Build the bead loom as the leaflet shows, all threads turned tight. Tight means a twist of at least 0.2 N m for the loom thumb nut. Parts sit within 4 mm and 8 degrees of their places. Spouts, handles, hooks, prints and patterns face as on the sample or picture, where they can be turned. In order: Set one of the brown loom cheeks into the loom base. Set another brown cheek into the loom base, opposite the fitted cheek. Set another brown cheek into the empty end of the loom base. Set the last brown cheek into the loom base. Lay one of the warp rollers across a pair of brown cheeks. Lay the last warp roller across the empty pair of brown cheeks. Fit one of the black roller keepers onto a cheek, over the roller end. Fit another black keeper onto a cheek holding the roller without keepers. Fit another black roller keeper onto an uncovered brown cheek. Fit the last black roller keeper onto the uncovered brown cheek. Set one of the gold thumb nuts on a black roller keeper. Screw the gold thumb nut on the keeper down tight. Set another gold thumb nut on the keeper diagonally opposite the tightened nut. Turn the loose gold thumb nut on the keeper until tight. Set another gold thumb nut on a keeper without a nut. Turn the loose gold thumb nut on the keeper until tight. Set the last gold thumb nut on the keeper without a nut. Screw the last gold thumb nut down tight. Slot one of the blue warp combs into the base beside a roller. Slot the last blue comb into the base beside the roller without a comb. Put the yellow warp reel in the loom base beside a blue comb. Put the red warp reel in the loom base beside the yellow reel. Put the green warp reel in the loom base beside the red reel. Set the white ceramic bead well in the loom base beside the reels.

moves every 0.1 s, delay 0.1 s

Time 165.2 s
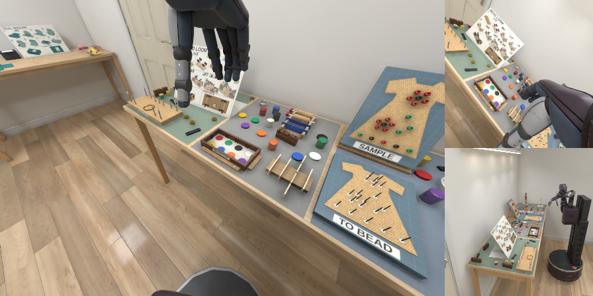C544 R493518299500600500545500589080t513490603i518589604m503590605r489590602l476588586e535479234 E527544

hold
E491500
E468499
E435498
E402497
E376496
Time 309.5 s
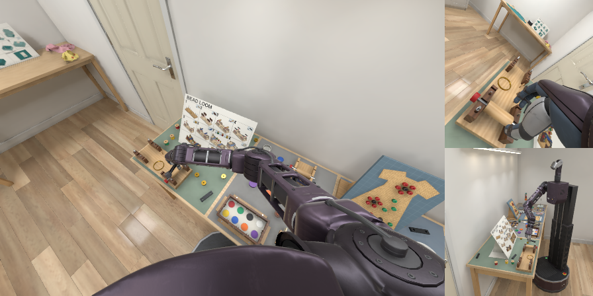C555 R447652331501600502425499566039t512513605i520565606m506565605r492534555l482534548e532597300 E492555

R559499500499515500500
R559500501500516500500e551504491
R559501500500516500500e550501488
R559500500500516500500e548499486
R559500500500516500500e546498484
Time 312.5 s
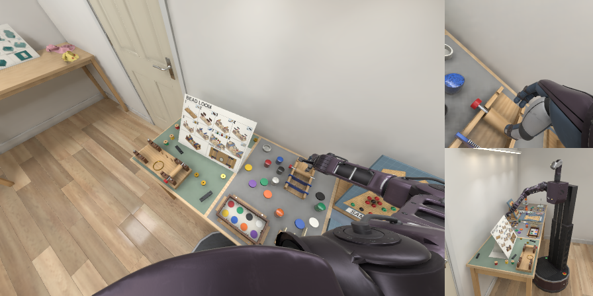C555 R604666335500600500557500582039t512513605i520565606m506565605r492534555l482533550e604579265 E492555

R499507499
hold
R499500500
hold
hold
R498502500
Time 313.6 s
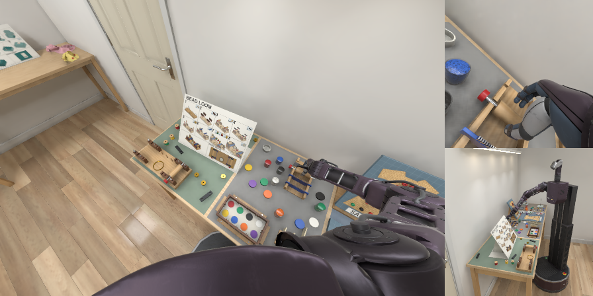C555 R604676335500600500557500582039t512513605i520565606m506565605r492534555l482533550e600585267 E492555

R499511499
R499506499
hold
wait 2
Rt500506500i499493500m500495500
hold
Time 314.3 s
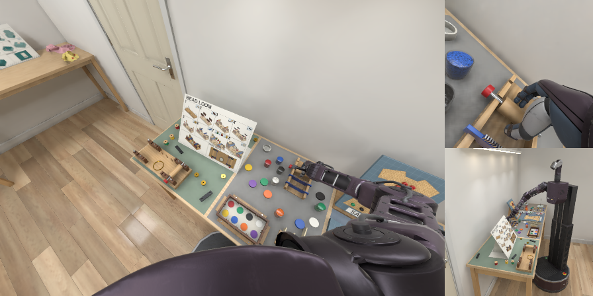C555 R604679335500600500557500582039t512514605i520565606m506565605r492534555l482533550e598587268 E492555

Ri500492500m500495500
Rt500505500i500493500m500495500
Rt500505500i500497499m500495500
Rt500505500m500495500
Rt501504499i499494499m500498499
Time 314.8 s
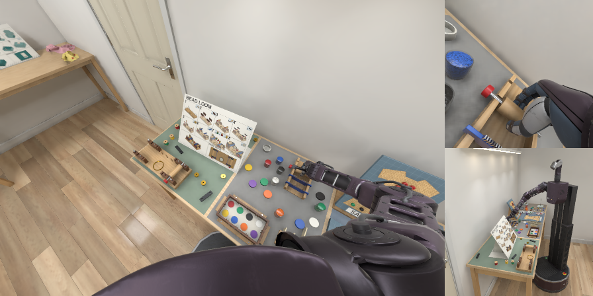C555 R604679335500600500557500582025t512520605i520557606m506558606r492534555l482533550e598587267 E492555

Rt501511497i499490498m499496498r500500498l500500499
Rt502517495i499487497m499492497l500500498
Rt502519494m499492497r500500497
Rt502520494i498487496m500492497l501500498
Rr500500498l501500498
Rt502519494r500500498
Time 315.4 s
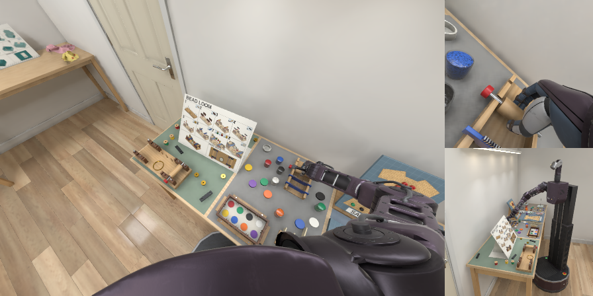C555 R604679335500600500557500582022t512521605i520556606m505557605r492534552l483533547e598587267 E492555

Rr500500498l500500498
hold
Rr499500498l500500498
hold
R499499500
Rr500501499l500501499
hold
R499499500
hold
Rr500501499l500501499
hold
R499495499
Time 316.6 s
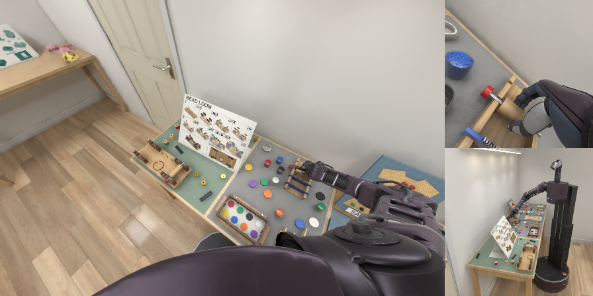C555 R604679335500600500557500582022t512521604i520556606m505556605r492535548l482535543e598587268 E492555

R499490499
R499481499
R499473500r500501499
R499466500
R499464500
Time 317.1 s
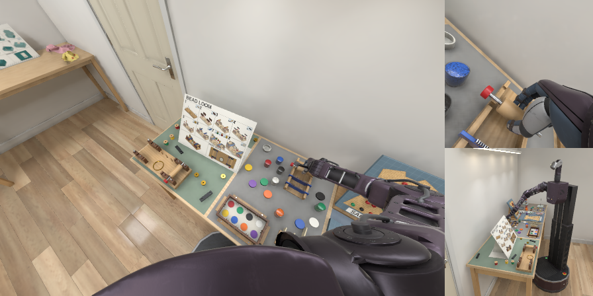C555 R604668335500600500557500582022t512521604i520556606m505556605r492536547l482535543e603580266 E492555

R499463500
R499463499
R496465496
R492469491500499500500
R483478484500498500500
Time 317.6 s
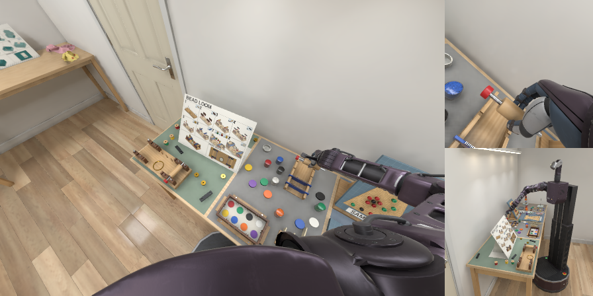C555 R603651333500600500556500583022t512521604i520556606m505556605r492536547l482535543e609567262 E492555

R474486479500497500500
R462493482500493500500
R452498489500489500500
R446500499500486500500
R442500506500483501500
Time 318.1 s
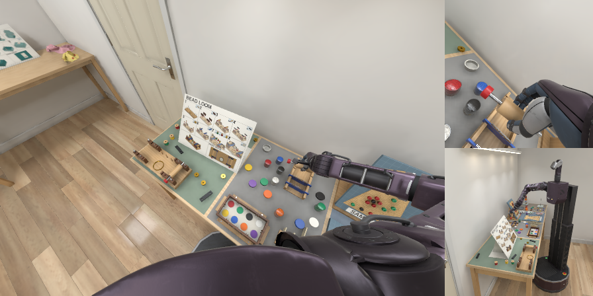C555 R584647327500600501544499590022t512521604i520556606m505556605r492536547l482535543e609567261 E492555

R441500509500482500500e488522516
R440500510500482500500
R441499510500482500500
R440499509500482501500
R441500509500482500500
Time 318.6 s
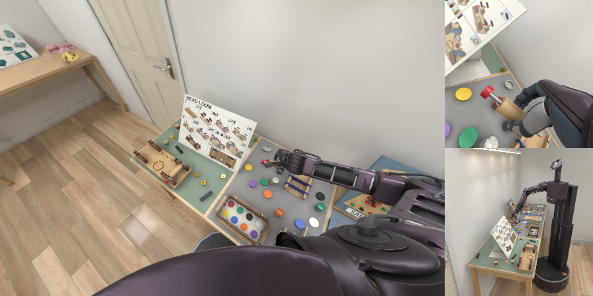C555 R555648332500600501515499599022t512521604i520556606m505556605r492536547l482535543e602579270 E492555

R441500509500482500500
R441500509500483500500e474519525
R440499509500483501500
R440499510500482500500
R442500509500482500500
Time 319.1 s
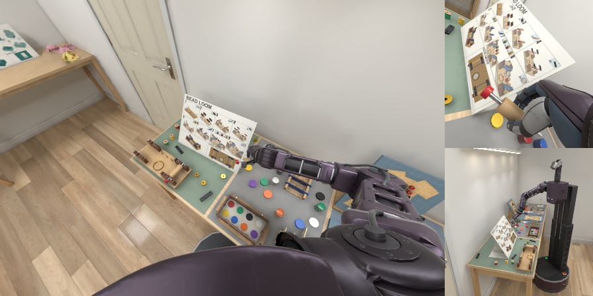C555 R525648336500600500484500599022t512521604i520556606m505556605r492536547l482535543e588590282 E492555

R441499509500482500500
R442499509500482500500
R441499509500482501500e462505525
R441499509500483501500e461502525
R441499509501483500500
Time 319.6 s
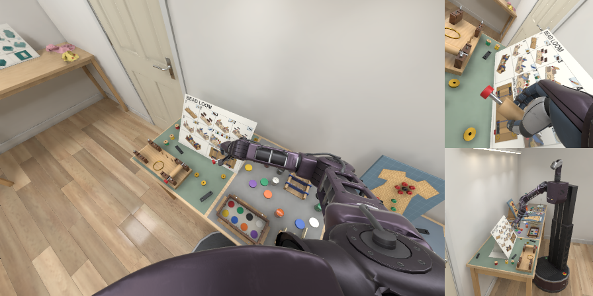C555 R496648341500600500454500589022t512521604i520556606m505556605r492536547l482535543e569594294 E492555

R442500508501483500500
R445501507500483500500
R449504507500484501500
R461509506500488501500
R472513504501492500500
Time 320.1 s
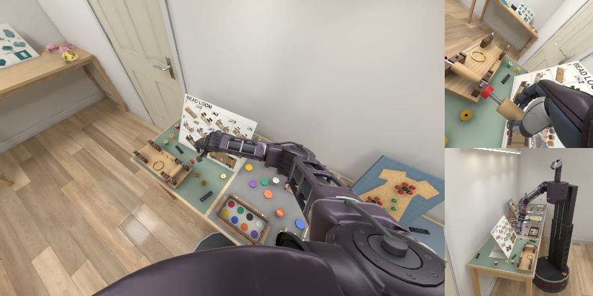C555 R471650345500600500432500573022t512521604i520556606m505556605r492536547l482535543e548594302 E492555

R486514501501496500500
R494512499
R499507498
R500502499500500500500
hold
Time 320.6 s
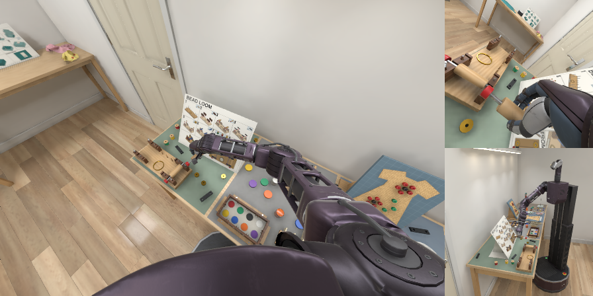C555 R467655346500600500429500571022t512521604i520556606m505556605r492536547l482535543e543595302 E492555

hold
R499499499
B502502501
B508509505
B516520510
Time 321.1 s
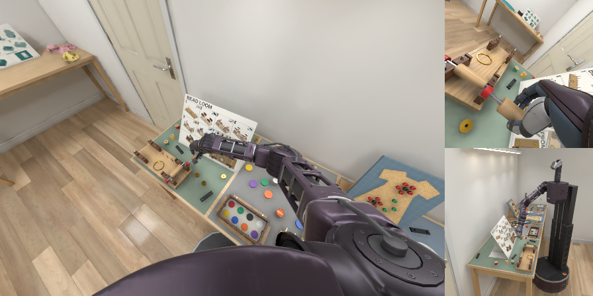C555 R466654346499600500429499571022t512521604i520556606m505556605r492536547l482535543e542595303 E492555

B523530514
B530538518
B534543522
B537547524
B538549524
